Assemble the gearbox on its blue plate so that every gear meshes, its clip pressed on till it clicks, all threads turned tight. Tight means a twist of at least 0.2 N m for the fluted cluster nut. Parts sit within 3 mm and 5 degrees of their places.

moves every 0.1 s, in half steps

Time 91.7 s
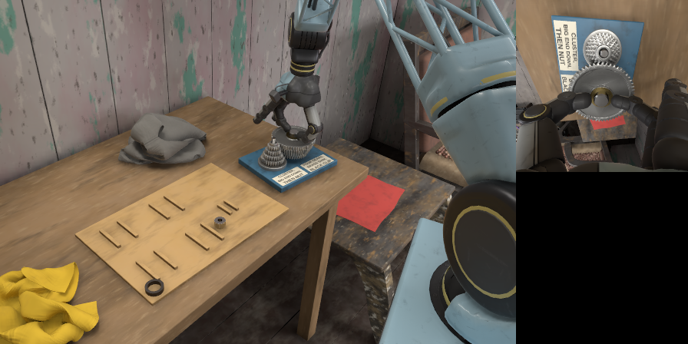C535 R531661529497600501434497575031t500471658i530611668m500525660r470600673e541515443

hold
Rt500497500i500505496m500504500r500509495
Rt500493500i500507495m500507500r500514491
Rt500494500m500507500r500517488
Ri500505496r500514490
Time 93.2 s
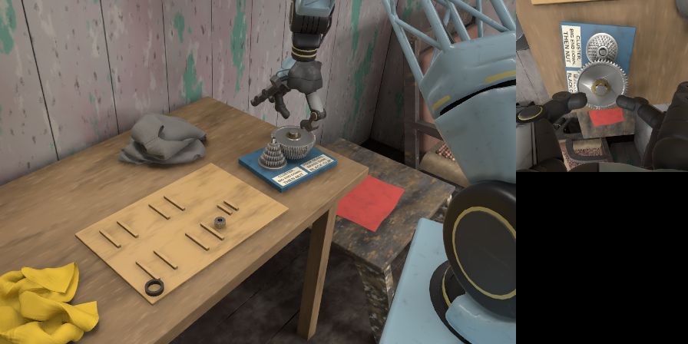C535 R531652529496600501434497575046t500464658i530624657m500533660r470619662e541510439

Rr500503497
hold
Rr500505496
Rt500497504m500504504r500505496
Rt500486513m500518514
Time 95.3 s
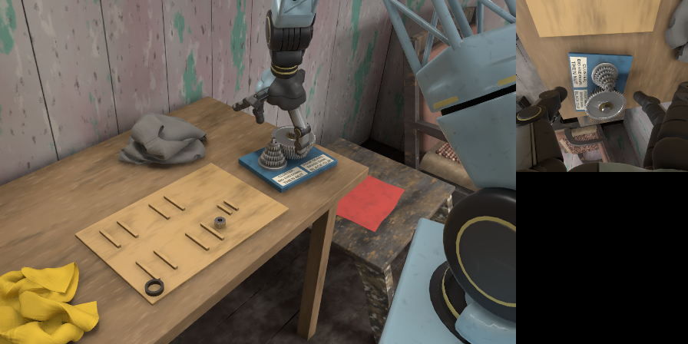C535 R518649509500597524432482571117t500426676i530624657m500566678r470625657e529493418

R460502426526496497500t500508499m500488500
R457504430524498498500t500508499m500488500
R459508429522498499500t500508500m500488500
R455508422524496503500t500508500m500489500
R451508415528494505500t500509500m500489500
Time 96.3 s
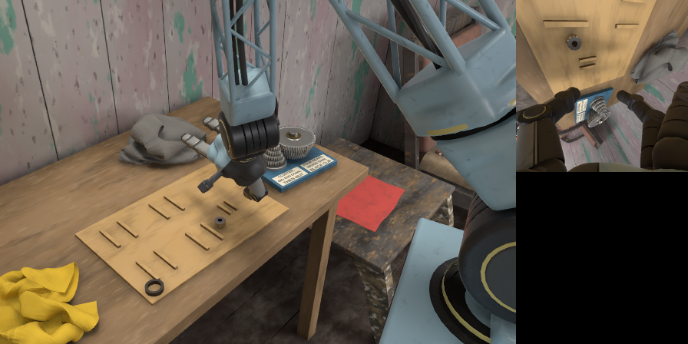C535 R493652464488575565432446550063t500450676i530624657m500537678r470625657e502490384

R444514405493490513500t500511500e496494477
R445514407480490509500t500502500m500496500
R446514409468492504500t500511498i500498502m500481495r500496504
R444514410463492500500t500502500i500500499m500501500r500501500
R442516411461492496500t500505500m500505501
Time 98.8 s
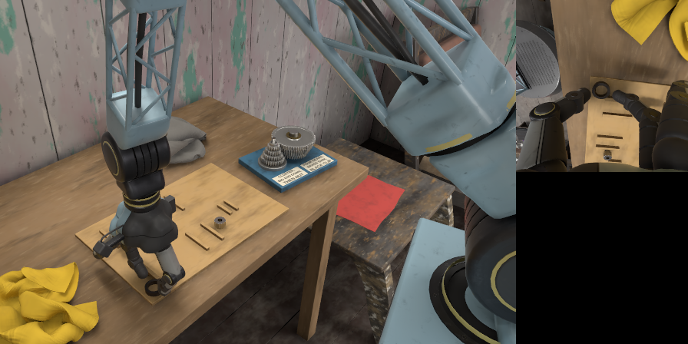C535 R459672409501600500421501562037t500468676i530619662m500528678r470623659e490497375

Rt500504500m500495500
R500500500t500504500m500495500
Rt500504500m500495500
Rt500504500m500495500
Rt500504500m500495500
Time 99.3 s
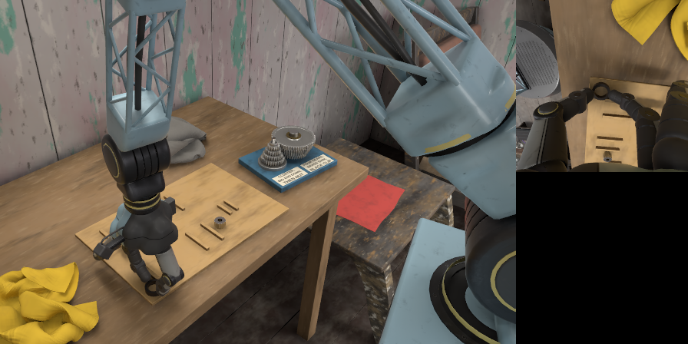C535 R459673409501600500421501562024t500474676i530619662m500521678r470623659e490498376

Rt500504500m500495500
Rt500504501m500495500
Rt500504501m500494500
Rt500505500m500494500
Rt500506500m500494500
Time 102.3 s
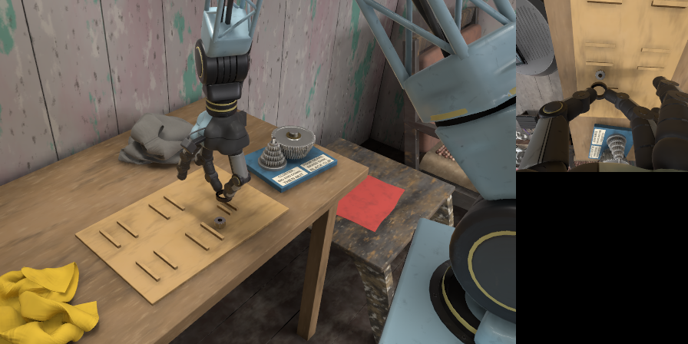C535 R490654462500600500426500567011t500479676i530595676m500513679r470606671e513489399

R554482591500504500500
R554484591500504500500
R552484590502504499500
R553486592502504499500
R554486591500504500500e519522544
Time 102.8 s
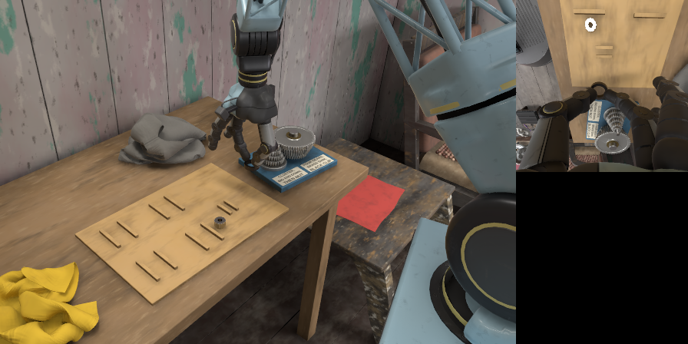C535 R504649486500600500428501570011t500479676i530595676m500513679r470606671e521493411

R555488593500504500500
R554488594502504499500
R553490592502504499500
R553492592500504500500
R554496591501504502500
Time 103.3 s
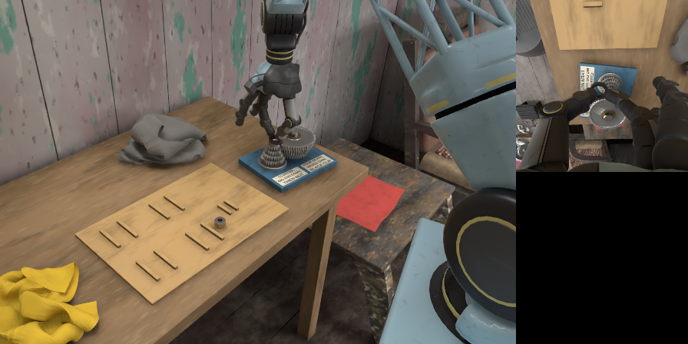C535 R519647511501600499431501572011t500479676i530595676m500513679r470606671e527500424

R553498589503504501500
R547500577502504499500
R537504564502504499500
R526508547
R518508533501502502500
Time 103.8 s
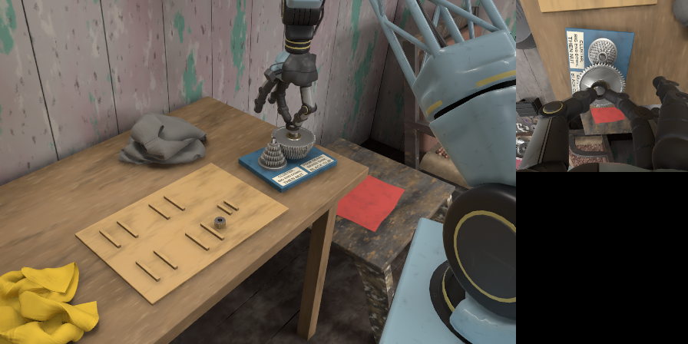C535 R529648528500600500433501574011t500479676i530595676m500513679r470606671e533509435

R512510518500502500500
R508510510
R502506504
hold
R500500500
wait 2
R499502498
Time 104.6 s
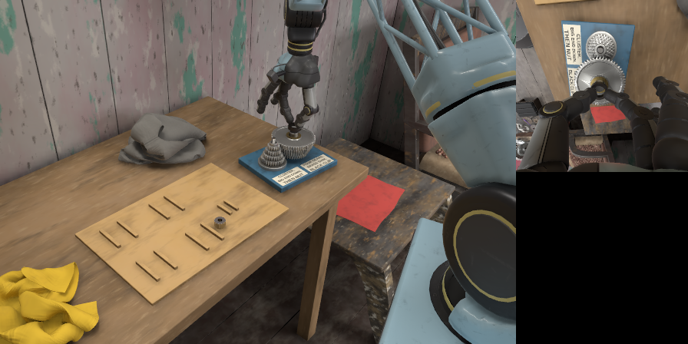C535 R530649530501600500434501575011t500479676i530595676m500513679r470606671e534511438

R499506498
R499508498
R500508500
R500508500
R500508500
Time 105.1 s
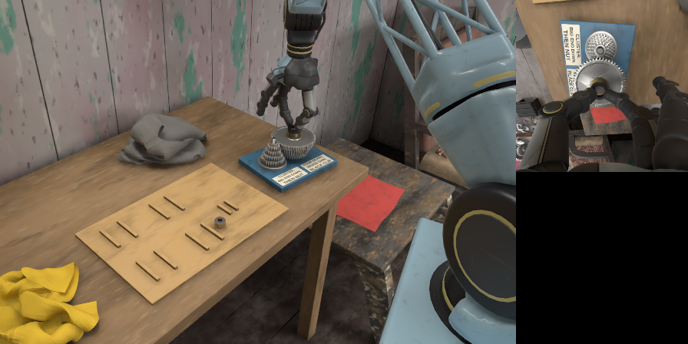C535 R530651530501600500434501575011t500479676i530595676m500513679r470606671e534512438

R500508500
R502508499
R502510499
R500510500
R500506500
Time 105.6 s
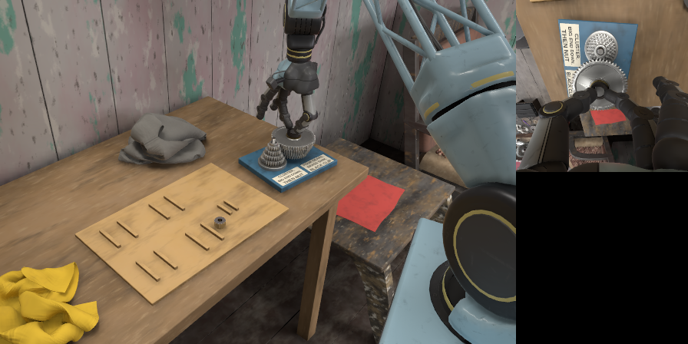C535 R530654530501600500434501575011t500479676i530595676m500513679r470606671e534514439

hold
hold
R500504500t500515494i500502499m500478489r500503498
R500506500t500526488i500505498m500463478r500505497
R500512500t500537480i500504498m500449464r500504497
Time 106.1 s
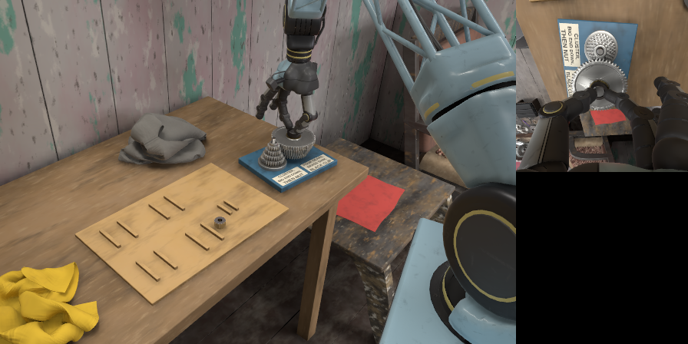C535 R530654530501600500434501575011t500479676i530598675m500513679r470609670e534514439

R500518500i500501500m500449463r500501499
R500524500i500498501r500499501
R502530499i500497501r500496503
R502532499t500538479i500497501
R503536501r500499501
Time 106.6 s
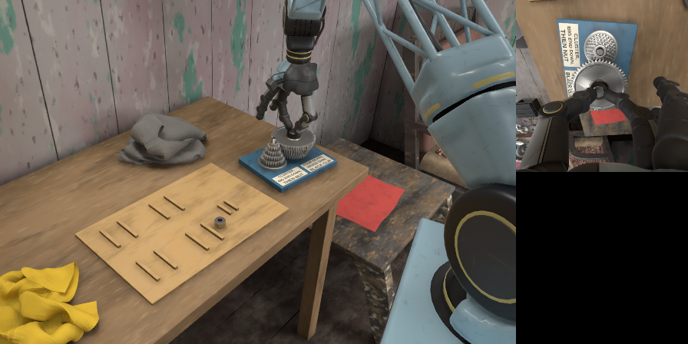C535 R530654530501600500434500575011t500479676i530595676m500513678r470606671e534514440

hold
R502534499
R502526499
R502516499e496506502
R502508499e496502500
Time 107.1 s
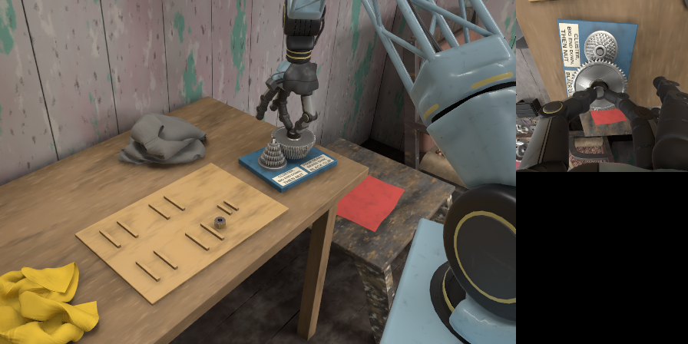C535 R530654530501600500434501575011t500479676i530595676m500513678r470606672e533514439

R502502499
R502500499
R503498501
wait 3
R501496502t500533482i500502499m500454468r500503498
Rt500513493i500513493m500479487r500505496
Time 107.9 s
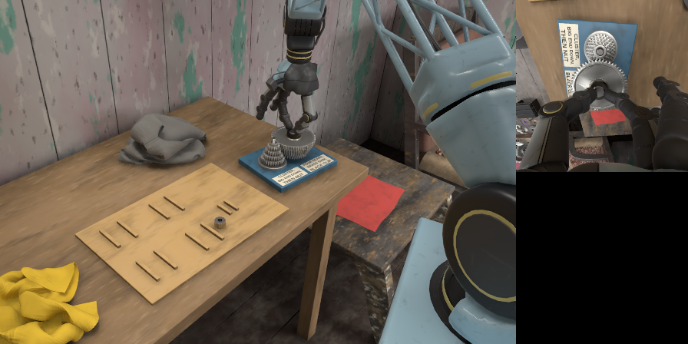C535 R530654530500600500434500575011t500479676i530596675m500513679r470607671e533514439

R500494500t500489499i500525485m500513498r500512491
R502492499t500480500i500521487m500526500
R502488499t500477500i500515489m500530500r500512491
R500490500t500485500i500509493m500519501
R498486501t500494500m500506500r500505496
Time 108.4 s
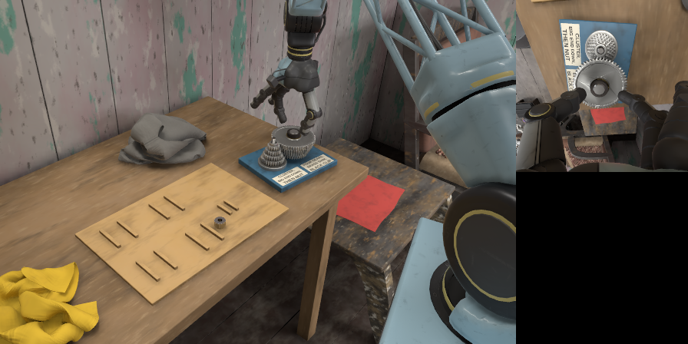C535 R530652530501600500434501575057t500459676i530623658m500540678r470617664e533513439

R498476496r500505496
R491472484502500499500r500505496
R482476467506500499500t500501500r500505496
R469484448516498496500r500505496
R463492432525494491500
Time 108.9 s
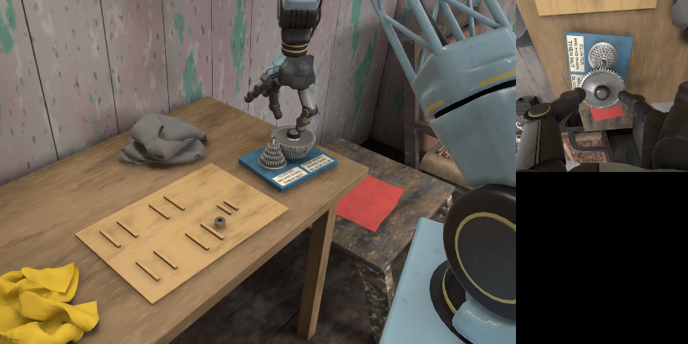C535 R525647523502600508433496574057t500459676i530625657m500539678r470623659e531505431

R454500416531492490500
R449506407535492490500r500502498e454444407
R450510409536492494500e457456412
R450514413534490500500
R452520412532490505500r500503497
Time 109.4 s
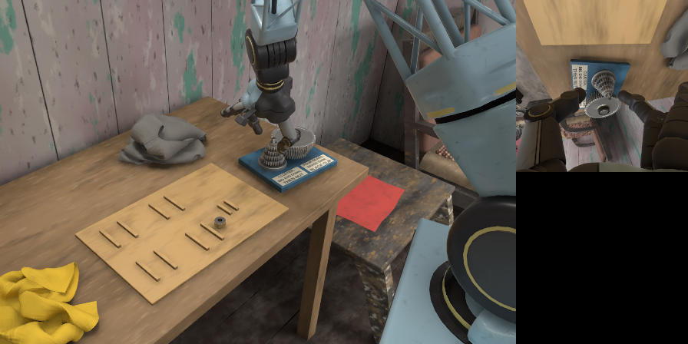C535 R513649500504592538427477564057t500459676i530625657m500539678r470622659e518492408

R450522409533488510500
R453522405525488516500
R450526404512486518500
R452526412495488516500
R450528418476488511500
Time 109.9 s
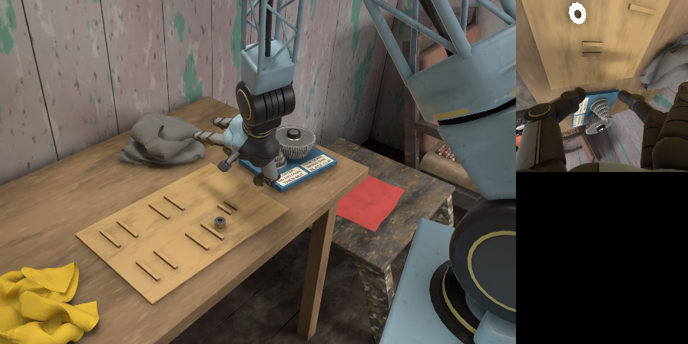C535 R499655476488587548426460553056t500459676i530625657m500539678r470622659e515488399

R453528426466488505500
R456526433461490499500
R461528441459490493500
R467526452461492487500
R476524468466492484500
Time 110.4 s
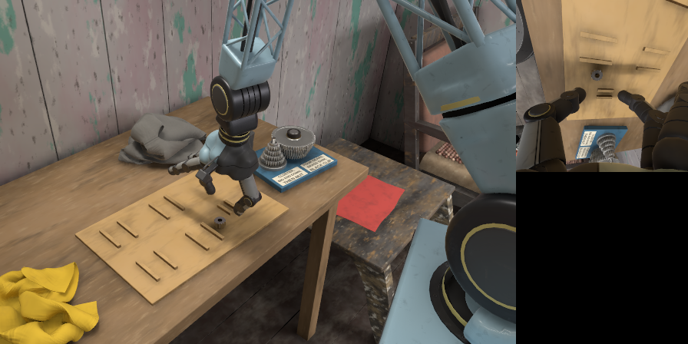C535 R489663459491598517419483556056t500459676i530625657m500539678r470622659e522489407

R483518482472494486500
R491514491477496487500
R495510496484498491500
R495510496490498494500
R496510497494498497500
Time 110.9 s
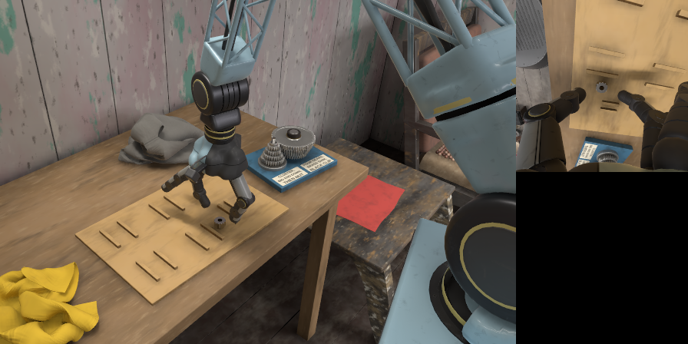C535 R487666456499600502417499555056t500459676i530625657m500539678r470622659e519494412

R498508501495500498500
hold
R500500500500500500500
hold
R500500500r500503498
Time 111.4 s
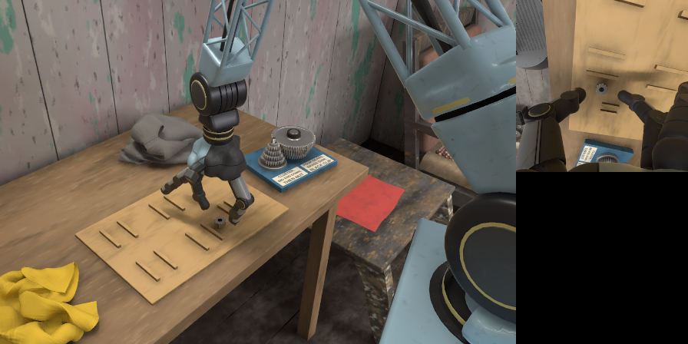C535 R487667456500600500416500555056t500459676i530625657m500539678r470622659e519496413

R501510502t500504500m500496500
R500526500t500508500m500493500
R500532500t500511500m500490500
R500526500t500512500m500489500
R500514500t500512500m500489500
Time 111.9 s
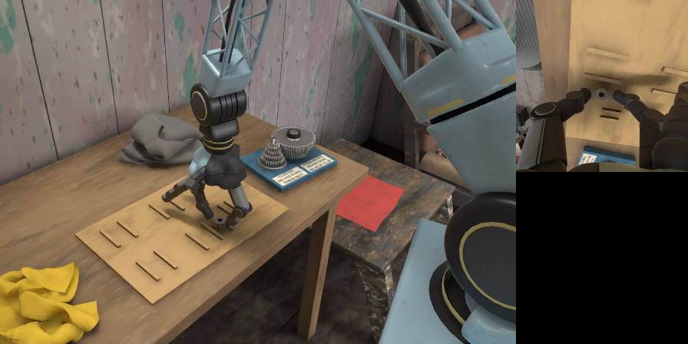C535 R487673456500600500417500555034t500470676i530625657m500528678r470624657e517499416

R500508500t500504500m500497500
Rt500504499i500498502m500494499r500498502
Rt500508498i500495505m500488497r500494505
Rt500512496i500493506m500482494r500493506
Rt500500501i500501499m500501500r500502498
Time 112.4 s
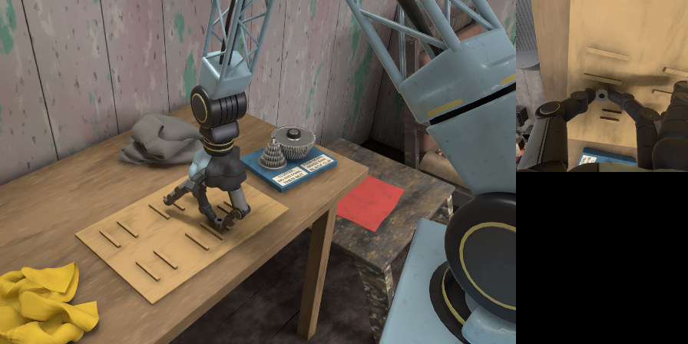C535 R487674456500600500417500555020t500477675i530620661m500520677r470619661e516500416

Rt500503499i500501499m500495499r500501499
Rt500508497i500497502m500488496r500495504
Rt500510496i500492506m500484494
Rt500511496i500492506m500484494r500492506
Ri500492506r500492506
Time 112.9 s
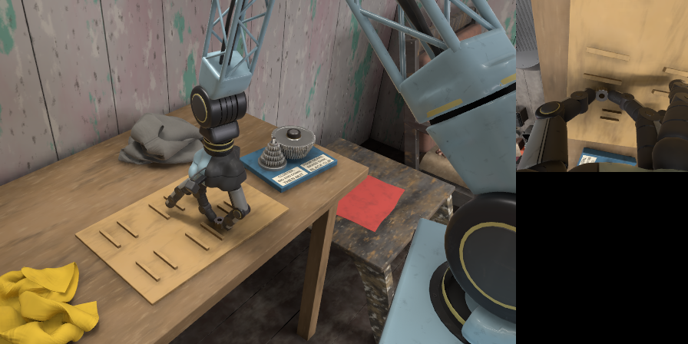C535 R487674456500600500416500555020t500477675i530614665m500520677r470614665e516500416

Rt500510497i500492505r500492505
Ri500492505r500492505
R501494502i500492505r500492505
R502488504i500492505r500492505
R505482509500496500500i500492505r500492505
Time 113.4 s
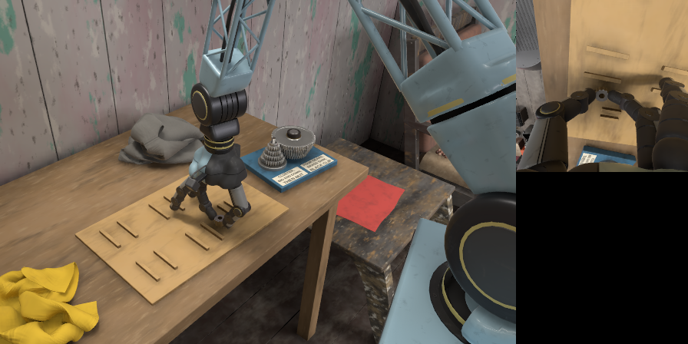C535 R487672456500600500416500555020t500477675i530602673m500520677r470602673e517499416

R507480512500492500500
R507480517500484500500
R508482519500476500500i500499500r500499500
R511484519500470500500
R512484523500466500500
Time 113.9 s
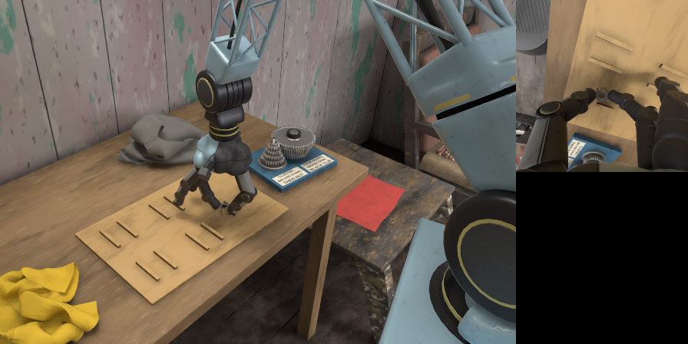C535 R490668461500600500407500537020t500477675i530598675m500520677r470598675e522497417

R513482525500464500500i500498501r500498500
R513482525500462500500
R514480529500462500500
R515480533500462500500
R515482533498462501500
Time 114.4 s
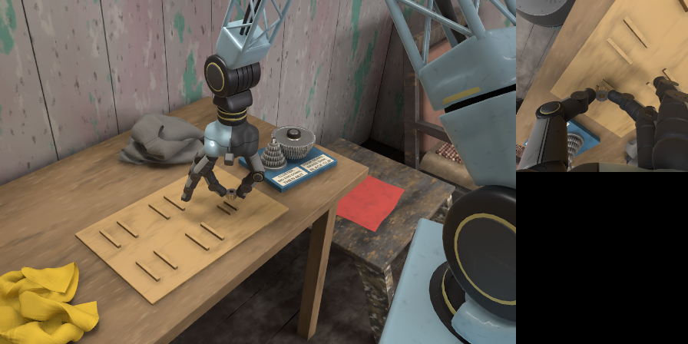C535 R494663469500600500400500502020t500477675i530596676m500520677r470595676e531495421

R517482532498464501500
R516482534500464500500
R516482534500462500500
R518484533500462500500
R516484534501462502500
